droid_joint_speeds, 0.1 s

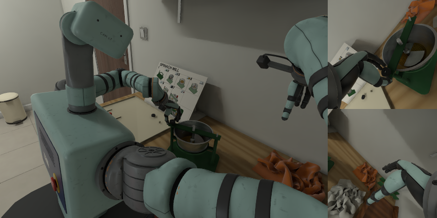R joints 81 99 -32 111 131 -110 74, 441 -347 397, 0 0 -100, 100 0 0, 81, tips 13 -10 103, 18 89 104, 3 89 105. L joints 81 46 -60 133 97 -126 133, 414 53 176, 0 -1 -100, -99 11 0, 33, tips 13 -16 104, 18 -62 105, 3 -62 105. Torso joints 229. Base. Camera -69 -441 629, 57 65 -50, 75 -66 0

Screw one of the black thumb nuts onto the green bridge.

[0.02, -0.01, 0.00, 0.01, 0.00, -0.02, 0.02, 0.00, 0.000, 0.000, 0.000, 0.000, 0.000, 0.000, 0.000, 0.000, 0.000, 0.28, -0.03, -0.26, -0.06, 0.24, -0.14, 0.64, 0.59, 0.000, 0.000, 0.000, 0.000, 0.000, 0.000, 0.000, 0.000, 0.000, 0.000, 0.000, 0.000, 0.00]
